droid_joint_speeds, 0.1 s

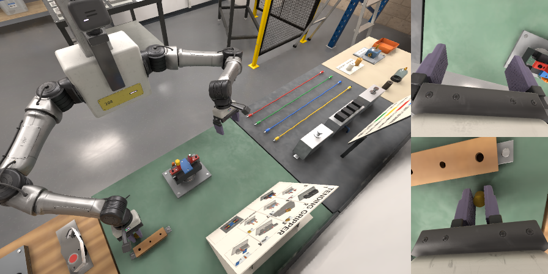R joints 84 41 -104 92 -114 60 60, 618 -235 22, 36 0 -93, -1 -100 0, 18. L joints 82 61 -72 117 -105 93 62, 510 310 208, 32 5 -95, 16 -99 0, 94. Torso joints 342. Base. Camera 893 -89 868, -47 34 -81, 59 81 0

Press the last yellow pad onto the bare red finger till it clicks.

[0.26, 0.06, 0.15, 0.22, 0.20, 0.33, -0.02, 1.00, 0.00, -0.01, 0.00, -0.01, 0.00, 0.00, 0.00, 0.00, 0.000, 0.000, 0.000, 0.00]
